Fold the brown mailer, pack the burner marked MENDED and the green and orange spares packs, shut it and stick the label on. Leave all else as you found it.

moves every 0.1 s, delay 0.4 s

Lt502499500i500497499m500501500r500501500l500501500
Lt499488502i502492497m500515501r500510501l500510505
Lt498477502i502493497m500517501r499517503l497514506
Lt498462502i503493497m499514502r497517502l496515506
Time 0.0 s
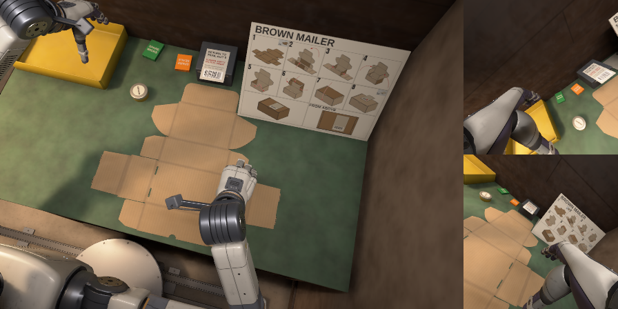C570 R500699298500600500524500597096t515488623i521606624m504606625r487607622l472604602e512705216 L415672385500600500476500403096t515512623i521394624m504394625r487393622l472396602e348669328

Lt500462499i502493497m499516499r497517501l497515504
Lt504461491m500516498r499517500l498515503
Lt506462485i501494496m501516497r500516499l499515502
Lt507466481i500494496m501515496r501516497l502514501
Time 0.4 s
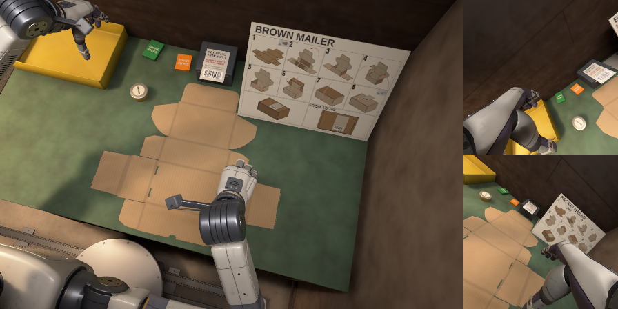C570 R500699298500600500524500597096t515488623i521606624m504606625r487607622l472604602e512705216 L415672385500600500476500403082t514496625i523389622m504408626r487406624l470407608e348669328

Lt507471477i500494496m501515495r502516496l504514500
Lt507476475i500493496m501514494r502515495l505513499
Lt505484481m501514493r502514494l505513498
Li501494496m500513492r502514493l505513497
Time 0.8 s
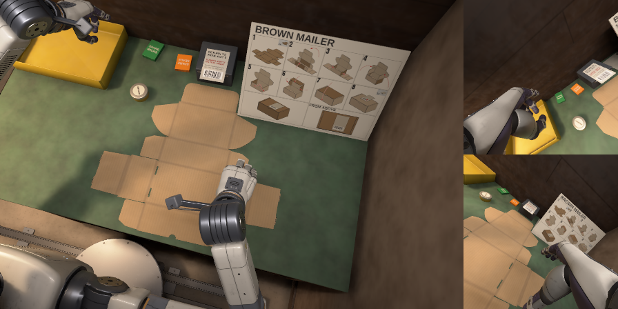C570 R500699298500600500524500597096t515488623i521606624m504606625r487607622l472604602e512705216 L415672385500600500476500403027t518447616i524383619m504427624r485426623l467426611e348669328

Li501494495m500512491r502513492l505512496
Rt503501500i500499500m500499500r500499500l500499500 Li501494496m500511491r502512492l505512495
Rt500512501i500501499m500490500r500494500l500493504 Lt504500500m500511490r502512491l504512494
Rt498518502i500499500 Li500494496m500510490r501511490l503511494
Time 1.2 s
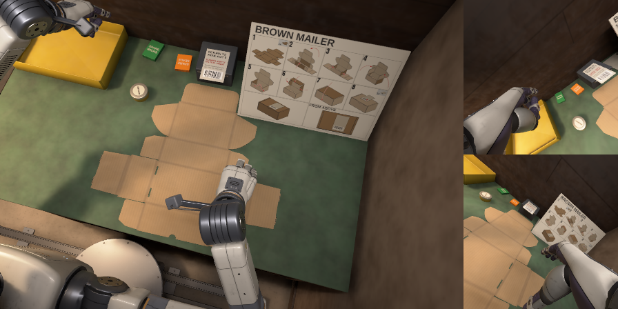C570 R500699298500600500524500597096t515488623i521606624m504606625r487607622l472604602e512705216 L415672385500600500476500403000t526418589i524377616m505445617r487446617l473442610e348669328

Rt498520501i500496501r500494500 Lt505500499i500494495m500509489r501510490l505511493
Rt500515500i500493501r500495500 Lt505501499i500494495m500508489r501509489l507510493
Ri500495501m500499500 Lt505501499i501494495m500507488r501508489l508508493
Ri500496500 Lt504501498i501495495m500506488r501507488l507503495
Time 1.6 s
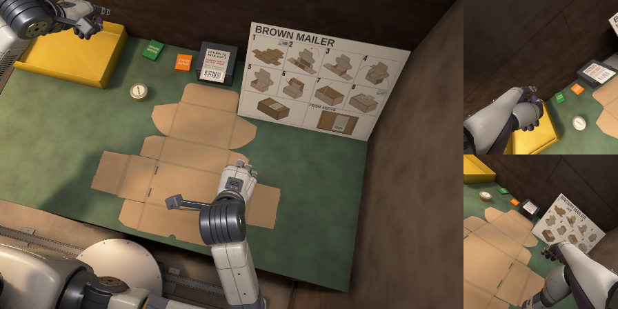C570 R500699298500600500524500597093t516495624i521605624m504601625r488603622l472601604e512705216 L415672385500600500476500403000t529417588i525372612m505460604r490462606l475456605e348669328

Ri500497500 Lt497500501i501495495m500503490r501505490
Lt494499502i501495495m500501493r501503492l504501497
Lt493499502m500499495r500501493l504501496
Lt495500501i500495495m500499495r500500494
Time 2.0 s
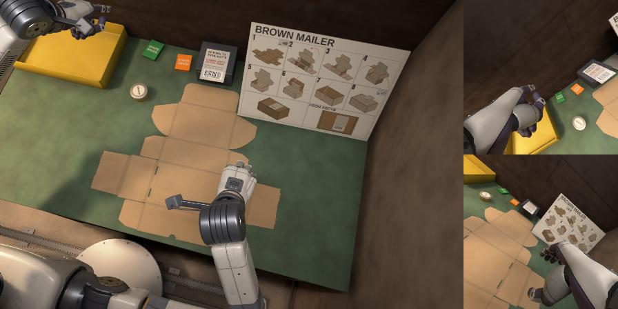C570 R500699298500600500524500597070t515513625i521599625m504596625r488597622l472597606e512705216 L415672385500600500476500403000t536417586i526366607m505470590r491473592l480468597e348669328

Lt496500500i500495494m500498495r500499495l504500497
Li500495495m500498496r500499495l504500496
Li501495494m500498496r500499495
Lm500498496r500499495l504500496
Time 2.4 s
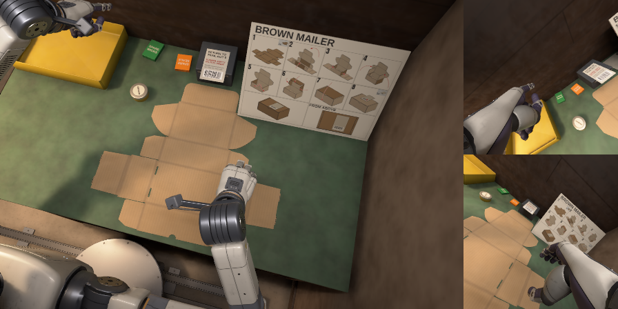C570 R500699298500600500524500597068t515513624i521596625m504596625r488597622l472597606e512705216 L415672385500600500476500403000t530416588i526361603m505471580r492476582l482470593e348669328

Li500499499m500498496r499499495l504500496
Li500500499m500497496r499498495l504500496
Re501502502 Lm500497497r499498495l504500495e497499504
R500501500 L500501500i500499498m500497497r500498496l504500495
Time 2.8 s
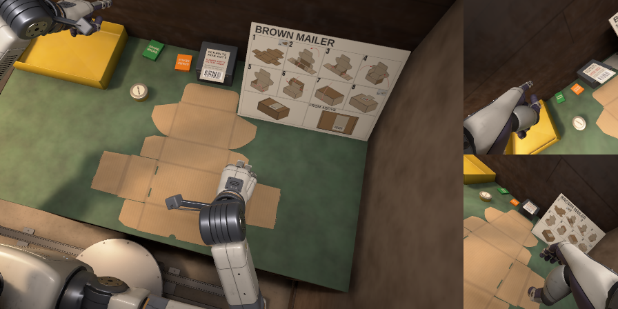C570 R500699298500600500524500597068t515513624i521596625m504596625r488597622l472597606e512705216 L415672385500600500476500403000t527416588i527356596m505469574r492474576l483471590e348669328

Re501503502 Li500497496m500497497r500498496l504500495e495498505
Re501503502 Lm500497497r499498496l503500495e495497505
Re501503503 Lm500497497r499498496l503500495e494496506
Re501503504 Lm500497497r499497496l503500495e495497506
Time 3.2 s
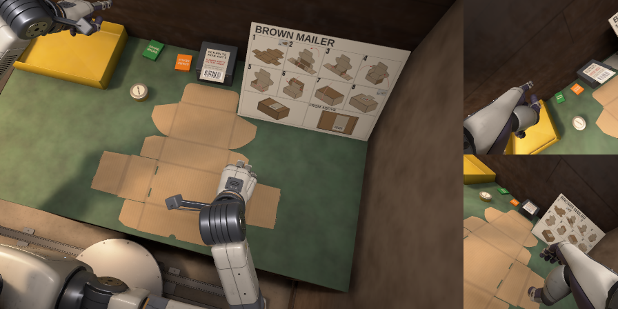C570 R500699298500600500524500597068t515513624i521596625m504596625r488597622l472597606e512706216 L415672385500600500476500403000t527416588i527357598m505465570r491472570l484471585e348669329

Re501504504 Lr499497497l502500495e494496506
Re500504504 Lr499497497l502500495e494496506
Re500504505 Lr499497497l502500495e494495507
Re499505505 Lr500497497l501500495e494495507
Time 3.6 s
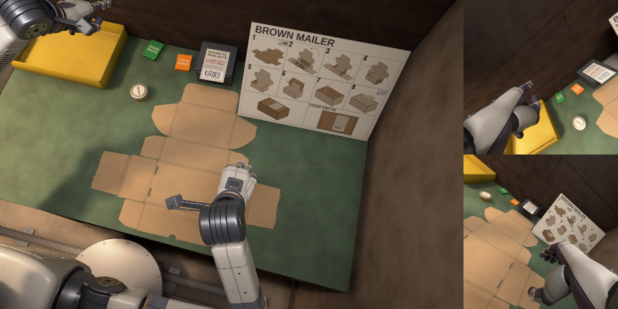C570 R500699298500600500524500597068t515513624i521596625m504596625r488597622l472597606e512707217 L415672385500600500476500403000t527416588i527356596m505461566r491469564l484472580e346668331

Re499505505 Lr500497498e493494507
Re498505505 Ll500499496e493494507
Re497505505 Ll500499496e493494507
Re497505504 Ll500499496e494494507
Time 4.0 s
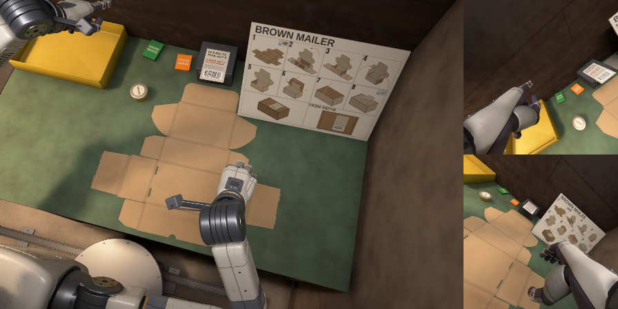C570 R500699298500600500524500597068t515513624i521596625m504596625r488597622l472597606e513709219 L415672385500600500476500403000t527416588i527355596m505460564r490464560l484472574e343666333

Re496504503 Ll501499496e494493506
Re495504503 Ll501499496e494492506
Re494503502 Ll500498496e493492506
Re493502501 Ll500498497e494492506
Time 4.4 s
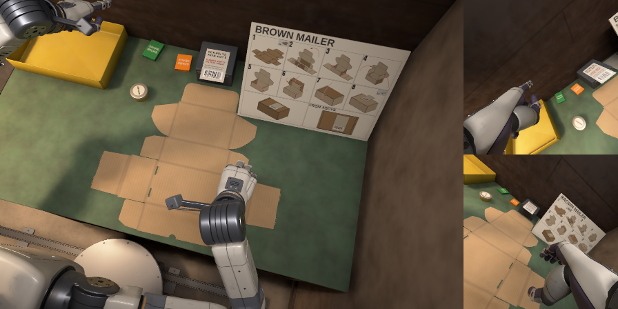C570 R500699298500600500524500597068t515513624i521596625m504596625r488597622l472597606e512711221 L415672385500600500476500403000t527416588i527355596m505460564r490462558l482472569e340664336

Re492502500 Ll500498497e494492506
Re491501500 Ll500498497e494491505
Re491501499 Ll500498497e494491505
Re490500498 L500501500l500498497e495492504
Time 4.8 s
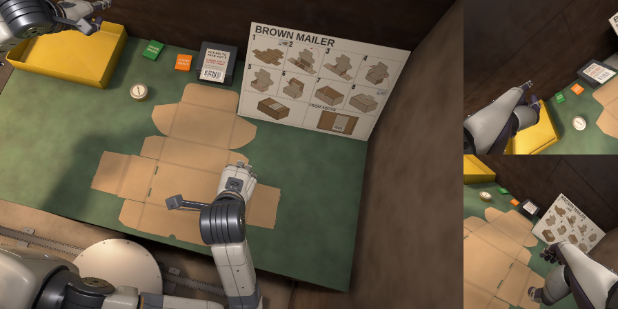C570 R500699298500600500524500597068t515513624i521596625m504596625r488597622l472597606e510712222 L415672385500600500476500403000t527416588i527355596m505460564r490462558l482470565e338660339

Re490498496 Ll500498497e495491504
Re489498496 Ll500498497e495491504
Re489497495 Ll500498497e495491503
Re489496495 Ll500498497e496491503
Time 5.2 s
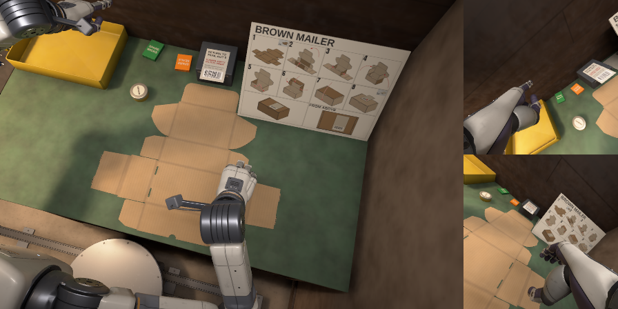C570 R500699298500600500524500597068t515513624i521596625m504596625r488597622l472597606e506713222 L415672385500600500476500403000t527416588i527355596m505460564r490462558l481468561e335657341

Re488496494 Ll499498497e496491503
Re487495494 Ll499498498e496491503
Re487494493 Ll499498498e496490502
Re487493492 Le496490502
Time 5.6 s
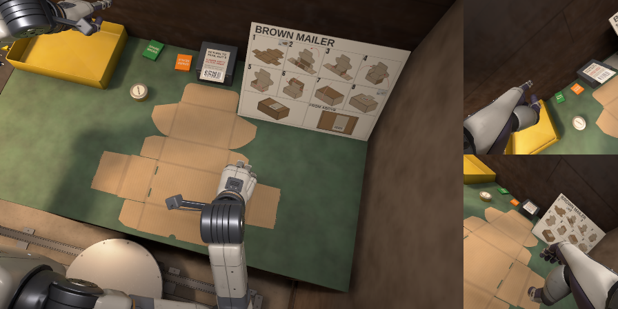C570 R500699298500600500524500597068t515513624i521596625m504596625r488597622l472597606e501712221 L415672385500600500476500403000t527416588i527355595m505460564r490462558l480465557e333653343

Re487492492 Le497490502
Re487491492 Le497490502
Re487491492 Ll501500500e497490501
Re487491492 Le497490501
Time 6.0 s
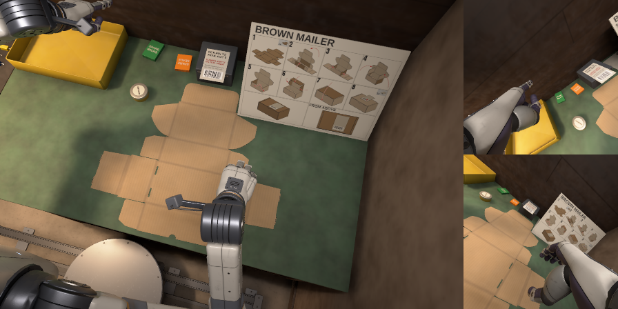C570 R500699298500600500524500597068t515513624i521596625m504596625r488597622l472597606e496710218 L415672385500600500476500403000t527416588i527355595m505460564r490462558l479463555e331649344

Re487490492 Le497490501
Re487489492 Le498490501
Re487489492 Le498490501
Re487488492 Le498490500
